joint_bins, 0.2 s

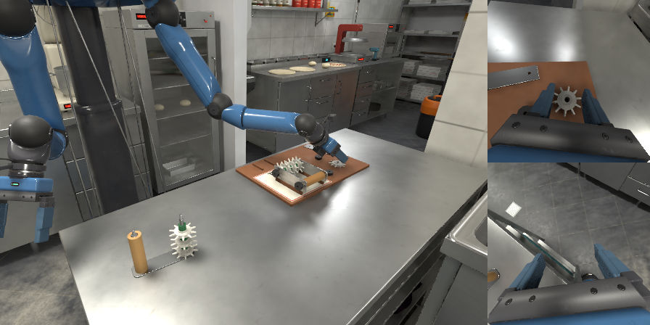R joints 13 -14 133 -18 -92 -149, 397 -361 97, 35 -40 -85, -75 -66 0, 94. L joints 25 29 63 -39 -59 -124, 616 594 52, 26 71 -65, 94 -35 0, 52. Torso joints 723. Base. Camera 1068 -338 509, -65 62 -45, 69 72 1

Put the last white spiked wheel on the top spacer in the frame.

128 128 128 128 128 128 255 128 129 119 125 134 134 141 128 128 128 128
